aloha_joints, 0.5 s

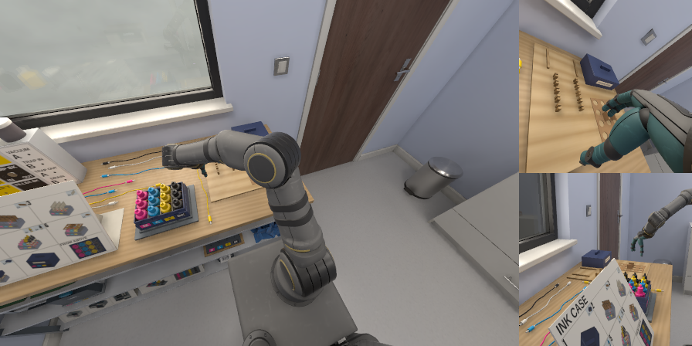R joints -5 31 38 94 -65 74 115, 509 163 182, 7 -6 -100, 66 -75 9, 66, tips 12 0 105, 20 78 105, 5 79 105. Torso joints 544. Base. Camera 12 134 711, 60 -21 -78, -33 -94 0
[-0.084, 0.547, 0.662, 1.634, -1.138, 1.290, 2.002, 0.82, 0.012, 0.000, 0.105, 0.020, 0.078, 0.105, 0.005, 0.079, 0.105, 0.544, 0.000, 0.000, 0.000]

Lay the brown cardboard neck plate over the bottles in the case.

[0.090, 0.589, 0.523, 1.530, -1.079, 1.298, 1.971, 0.82, 0.012, 0.000, 0.105, 0.020, 0.078, 0.105, 0.006, 0.079, 0.105, 0.545, 0.000, 0.000, 0.000]
